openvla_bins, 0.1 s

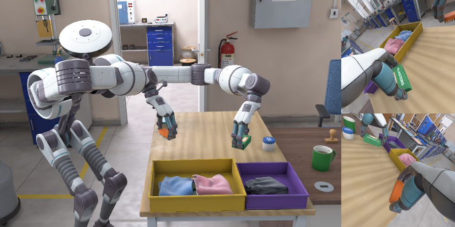R -21 80 1535, 6 92 38, 52 30 -80, 85, tips 21 5 154, 30 111 155, 6 111 155. L 312 113 1470, 3 93 37, 51 -33 79, 90, tips 21 0 154, 30 -110 155, 6 -110 155. Base. Camera 757, -3 -93 -37

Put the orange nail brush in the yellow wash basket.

130 129 117 128 117 123 152 128 128 128 128 128 128 128 128 128 126 126 124 127 126 126 161 128 128 128 128 128 128 128 128 128 128 128 128
